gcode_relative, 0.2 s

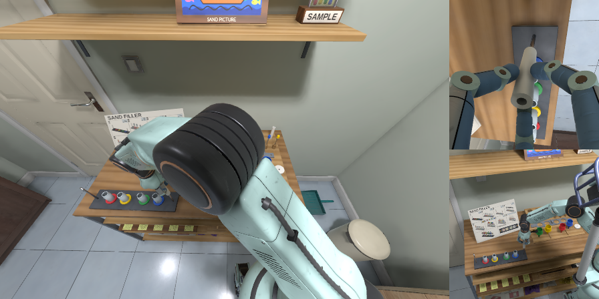R 335 471 183, 13 -2 -99, -83 55 -12, 16, tips 0 -14 146, 15 8 146, -14 9 146. Base. Head 0 50. Camera 45 210 768, 64 0 -77, 0 -100 0

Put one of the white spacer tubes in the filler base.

G91 G1 X0.0 Y-0.1 Z-4.1 A0.0 B0.0 C0.0 S0.8
